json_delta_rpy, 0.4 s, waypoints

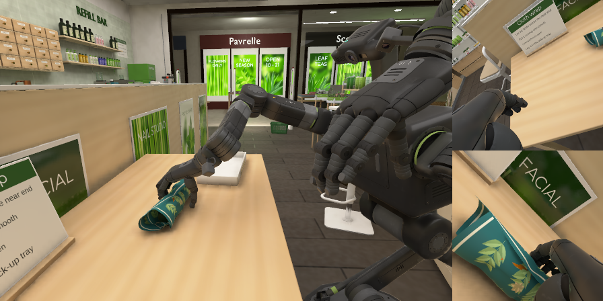R 668 -73 23, 13 -18 -97, 95 -27 18, 70, tips 15 4 124, 21 89 126, 4 89 125, -13 89 122, -27 91 109. L 429 340 238, 0 0 -100, -100 0 0, 96, tips 15 12 123, 21 -106 124, 4 -106 125, -13 -107 122, -28 -104 102. Base. Camera 649 594 350, -18 -95 -26, -98 19 -1

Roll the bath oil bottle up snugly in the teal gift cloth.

{"right": {"position": {"x": -0.2, "y": -0.6, "z": 3.6}, "rotation": {"roll": 0.3, "pitch": -0.2, "yaw": 0.0}, "grip": 0.70, "thumb": {"thumb_x": -0.1, "thumb_y": 1.6, "thumb_z": -0.3}, "index": {"index_x": 0.0, "index_y": -0.3, "index_z": 0.3}, "middle": {"middle_x": 0.0, "middle_y": -1.0, "middle_z": 0.1}, "ring": {"ring_x": 0.0, "ring_y": 0.1, "ring_z": -0.1}, "little": {"little_x": -0.1, "little_y": 0.2, "little_z": -0.1}}, "left": {"position": {"x": -0.1, "y": -0.1, "z": 0.2}}, "base": {"forward": 0.0, "left": -0.1, "turn_left": 0.0}}
